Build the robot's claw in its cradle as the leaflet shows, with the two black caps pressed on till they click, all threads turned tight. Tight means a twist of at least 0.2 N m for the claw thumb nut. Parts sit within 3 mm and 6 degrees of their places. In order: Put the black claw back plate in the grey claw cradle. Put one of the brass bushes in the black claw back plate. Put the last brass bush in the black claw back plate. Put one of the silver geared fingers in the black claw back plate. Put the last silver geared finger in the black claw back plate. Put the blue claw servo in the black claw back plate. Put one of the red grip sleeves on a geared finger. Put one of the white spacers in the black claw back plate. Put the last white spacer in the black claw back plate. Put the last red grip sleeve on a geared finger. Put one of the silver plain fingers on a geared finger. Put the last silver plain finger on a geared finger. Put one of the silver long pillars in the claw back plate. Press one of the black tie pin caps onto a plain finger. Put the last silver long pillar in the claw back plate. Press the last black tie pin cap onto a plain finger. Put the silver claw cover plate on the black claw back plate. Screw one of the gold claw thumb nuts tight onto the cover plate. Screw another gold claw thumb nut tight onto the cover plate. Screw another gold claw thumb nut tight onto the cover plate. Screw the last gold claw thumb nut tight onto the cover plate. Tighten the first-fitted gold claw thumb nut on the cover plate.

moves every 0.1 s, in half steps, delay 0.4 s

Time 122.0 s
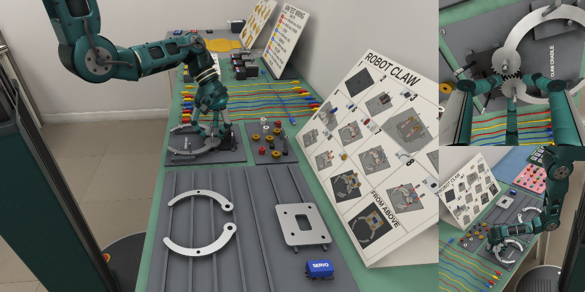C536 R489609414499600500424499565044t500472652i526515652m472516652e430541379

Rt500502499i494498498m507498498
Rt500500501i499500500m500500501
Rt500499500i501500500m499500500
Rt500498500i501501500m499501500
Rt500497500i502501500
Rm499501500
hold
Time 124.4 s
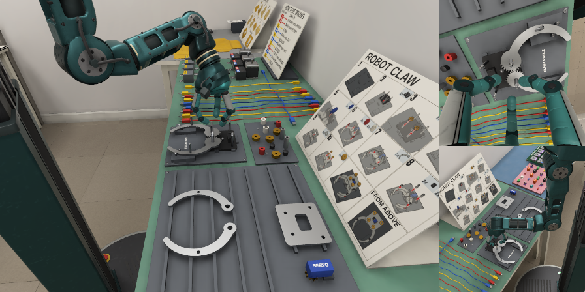C536 R491595409499600501425499566032t500473650i517510650m477513650e428541377

R540500406498506499500t500513495i483490492m516491493
R540500406498506499500t500501500i501500500m501500500
R542500405498506499500t500505498i494497497m507496497
R542500405498508499500t500495503i509505504m493504504
R541500407498508499500
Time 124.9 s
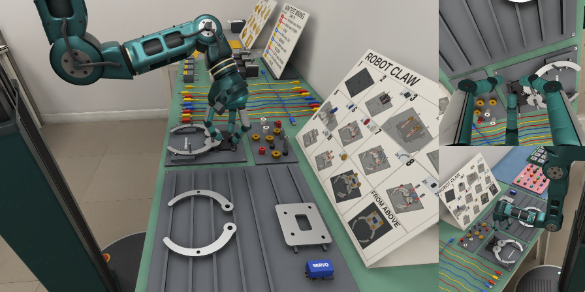C536 R500595385499600501429498571033t500474652i520512652m478513652e426541377

R541500407497506498500
R541500407497506498500
R541500407498508499500
R541500404498508499500
R541500404498506499500
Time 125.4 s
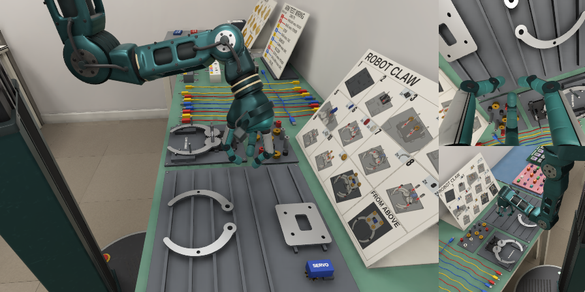C536 R511595360499600501434498575030t500476652i520511652m480512652e433541379

R541500407498506499500
R541502407498506499500
R539508407497506500500
R537518409497508500500
R538532414498508499500
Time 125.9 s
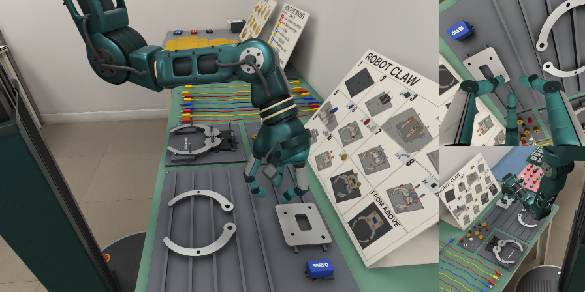C536 R522595335500600501438499579032t500476653i521512653m479512653e448539373

R531536429
R520530451498502499500
R512518472498502499500
hold
R500502500
